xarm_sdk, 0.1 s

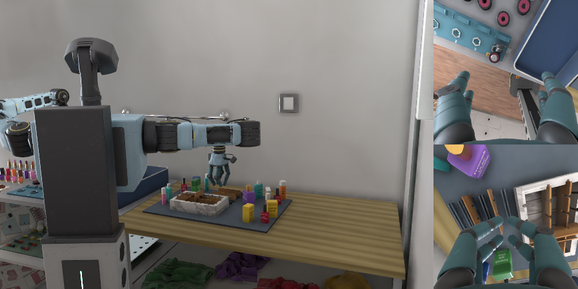R 440 -397 94, -1 1 -100, -78 62 1, 6, tips 19 -11 130, 19 11 130, -19 12 130, -19 -12 131. L 508 284 254, 0 0 -100, 0 -100 0, 112, tips 19 66 131, 19 -66 131, -19 -66 131, -19 66 131. Base. Camera -1180 -402 599, 98 1 -20, 0 -100 -2
right.set_servo_cartesian([439.8, -396.8, 94.2, 179.4, 0.2, -128.5])
right.set_gripper_position(44)
right.move_thumb(18.6, -11.3, 130.1)
right.move_index(18.6, 10.7, 129.6)
right.move_middle(-18.6, 11.6, 130.5)
right.move_ring(-18.6, -11.9, 130.7)
left.set_servo_cartesian([508.4, 284.3, 254.2, -179.9, 0.1, 0.0])
left.set_gripper_position(850)
left.move_thumb(18.6, 66.1, 131.0)
left.move_index(18.6, -66.1, 131.0)
left.move_middle(-18.6, -66.1, 131.0)
left.move_ring(-18.6, 66.1, 131.0)
base.move(0.0, 0.0, 0.0)

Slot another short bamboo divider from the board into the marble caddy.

right.set_servo_cartesian([450.2, -413.6, 81.9, 179.9, 0.1, -116.4])
right.set_gripper_position(67)
right.move_thumb(18.6, -12.3, 130.6)
right.move_index(18.6, 12.0, 130.4)
right.move_middle(-18.6, 12.5, 131.5)
right.move_ring(-18.6, -12.0, 130.7)
left.set_servo_cartesian([508.5, 285.5, 253.9, -180.0, 0.1, 0.0])
base.move(0.0, 0.1, 0.0)
